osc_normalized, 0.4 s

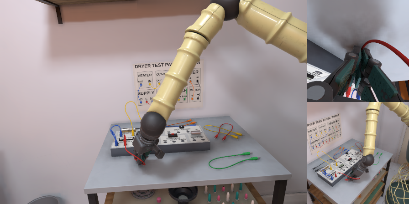R 728 134 34, 53 -12 -84, 22 97 0, 2. Camera 176 597 499, 66 -68 -30, -73 -68 -6

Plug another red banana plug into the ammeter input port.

[-0.091, 0.070, -0.027, 0.003, -0.001, -0.183, 0.56]
